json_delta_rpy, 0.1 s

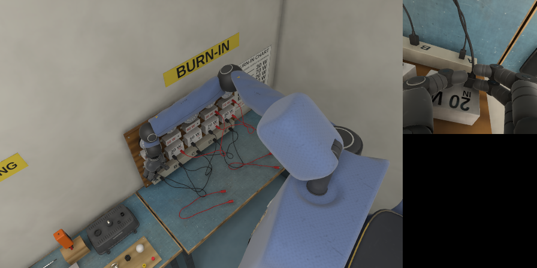R 842 -108 159, 23 -4 -97, -4 100 -5, 8, tips 0 -15 159, 15 14 159, -15 16 162. Base. Camera 8 395 1424, 47 -50 -73, -78 -61 -8

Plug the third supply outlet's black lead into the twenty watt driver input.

{"arm": {"grip": 0.11, "thumb": {"thumb_x": 0.0, "thumb_y": -6.1, "thumb_z": 2.0}, "index": {"index_x": 0.0, "index_y": 3.6, "index_z": 1.0}, "middle": {"middle_x": 0.0, "middle_y": 5.5, "middle_z": 0.9}}}
